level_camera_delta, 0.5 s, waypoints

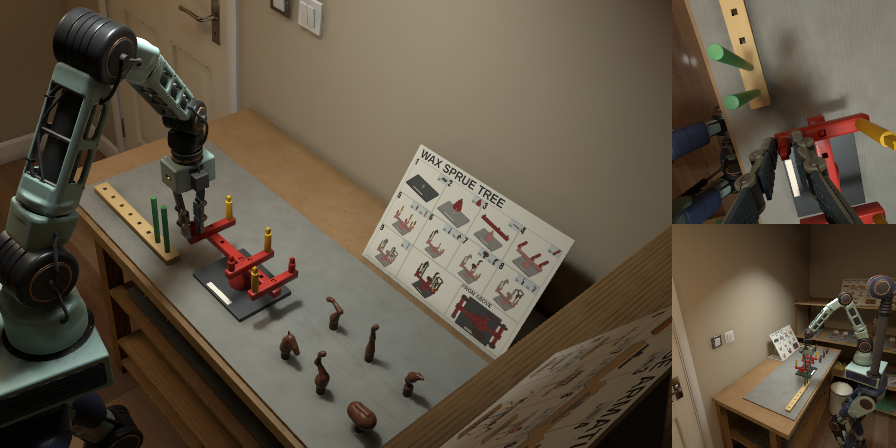R -233 1028 1222, 1 100 1, 74 -1 68, 21. Base. Camera 1164, 5 63 77, 100 -8 0

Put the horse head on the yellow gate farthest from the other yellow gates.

R500484500500500500507 B500500500
